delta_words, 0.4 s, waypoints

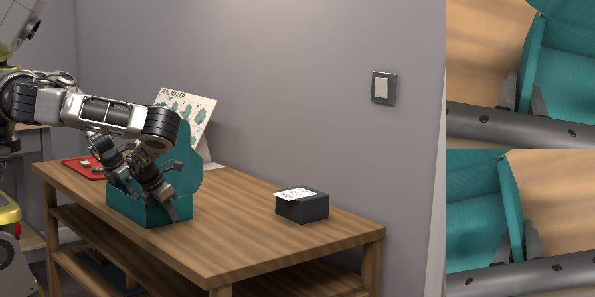R -140 603 1696, 38 88 28, 59 0 -80, 14. L -280 602 1901, 39 88 27, 57 0 -82, 13. Base. Camera 1423, 0 23 97, 100 -1 0

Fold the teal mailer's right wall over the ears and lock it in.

R right 1 down 2 tipaway 0 open 11 L right 1 away 1 open 11 B500500500
